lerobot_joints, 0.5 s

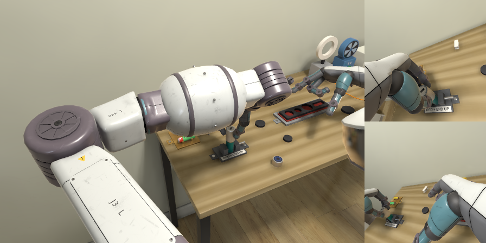R joints 20 66 32 119 107 -57 33, 603 -381 141, 1 82 -57, 100 -1 0, 85, tips 21 -14 152, 21 129 153, 8 54 93. L joints 132 19 -90 116 61 -102 110, 656 -108 93, -1 -2 -100, -97 -26 1, 19, tips 21 -38 153, 33 -77 155, 9 -78 154. Torso joints 269. Base. Camera 152 292 643, 71 -33 -62, -46 -88 -6
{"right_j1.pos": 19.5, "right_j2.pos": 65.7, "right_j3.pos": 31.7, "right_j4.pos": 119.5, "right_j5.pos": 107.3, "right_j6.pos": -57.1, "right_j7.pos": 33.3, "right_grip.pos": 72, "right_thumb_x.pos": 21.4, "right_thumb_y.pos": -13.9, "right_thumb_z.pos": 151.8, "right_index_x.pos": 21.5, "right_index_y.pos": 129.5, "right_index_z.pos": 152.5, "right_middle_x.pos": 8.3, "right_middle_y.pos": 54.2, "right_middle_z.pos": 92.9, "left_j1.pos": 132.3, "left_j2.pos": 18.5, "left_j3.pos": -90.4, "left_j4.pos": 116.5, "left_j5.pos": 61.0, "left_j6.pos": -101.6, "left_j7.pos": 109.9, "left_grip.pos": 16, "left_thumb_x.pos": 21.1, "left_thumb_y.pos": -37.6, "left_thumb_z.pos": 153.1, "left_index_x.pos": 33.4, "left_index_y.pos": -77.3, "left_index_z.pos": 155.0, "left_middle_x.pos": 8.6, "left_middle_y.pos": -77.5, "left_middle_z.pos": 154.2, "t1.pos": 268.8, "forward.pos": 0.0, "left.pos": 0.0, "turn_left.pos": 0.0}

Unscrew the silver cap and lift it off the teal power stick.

{"right_j1.pos": 19.5, "right_j2.pos": 65.8, "right_j3.pos": 31.7, "right_j4.pos": 119.6, "right_j5.pos": 107.2, "right_j6.pos": -56.9, "right_j7.pos": 33.5, "right_grip.pos": 72, "right_thumb_x.pos": 21.2, "right_thumb_y.pos": -13.5, "right_thumb_z.pos": 151.9, "right_index_x.pos": 21.4, "right_index_y.pos": 129.4, "right_index_z.pos": 152.5, "right_middle_x.pos": 8.3, "right_middle_y.pos": 54.2, "right_middle_z.pos": 92.7, "left_j1.pos": 147.7, "left_j2.pos": 4.3, "left_j3.pos": -107.0, "left_j4.pos": 98.7, "left_j5.pos": 96.8, "left_j6.pos": -107.8, "left_j7.pos": 159.9, "left_grip.pos": 4, "left_thumb_x.pos": 23.6, "left_thumb_y.pos": -57.3, "left_thumb_z.pos": 147.0, "left_index_x.pos": 31.5, "left_index_y.pos": -65.8, "left_index_z.pos": 151.5, "left_middle_x.pos": 8.0, "left_middle_y.pos": -69.0, "left_middle_z.pos": 150.4, "t1.pos": 269.0, "forward.pos": 0.0, "left.pos": 0.1, "turn_left.pos": 0.0}
